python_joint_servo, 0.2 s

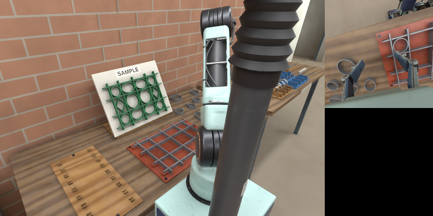R joints 43 35 -17 103 14 45 -68, 304 -411 80, 0 0 -100, 0 100 0, 105. Torso joints 382. Base. Camera -187 391 650, 66 -59 -48, -67 -75 0
arm.servo_j([0.751, 0.603, -0.305, 1.792, 0.250, 0.786, -1.182])
arm.gripper.move(0.105)
torso.move(0.382)
base.move(0.000, 0.000, 0.000)

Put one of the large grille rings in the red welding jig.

arm.servo_j([0.829, 0.729, -0.296, 1.561, 0.255, 0.883, -1.213])
